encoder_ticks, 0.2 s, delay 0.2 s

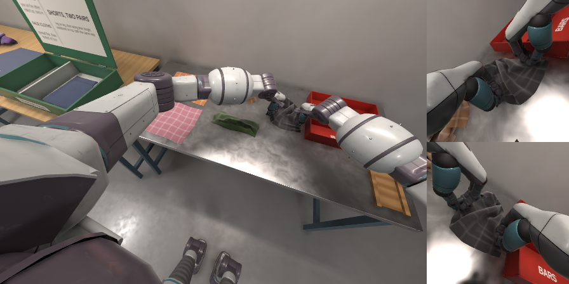R joints 75 40 -74 88 36 -57 53, 824 -172 35, 2 0 -100, 100 7 2, 0, tips 20 58 149, 29 68 154, 6 65 151. L joints 83 24 -83 76 48 -48 36, 844 -23 35, 1 -1 -100, -90 44 -1, 0, tips 20 -54 151, 29 -71 154, 6 -69 152. Torso joints 513. Base. Head 24 57. Camera 156 28 670, 49 22 -84, 41 -91 0
2905,2502,1210,3049,2455,1400,2646,0,20,58,149,29,68,154,6,65,151,2994,2321,1105,2915,2589,1498,2454,0,20,-54,151,29,-71,154,6,-69,152,513,0,0,2048,2323,2701

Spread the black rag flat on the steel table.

2932,2516,1207,3085,2472,1362,2661,0,21,52,153,30,64,155,6,65,154,3014,2346,1109,2972,2572,1442,2520,0,26,-78,140,29,-52,146,6,-62,149,513,0,0,2048,2322,2701
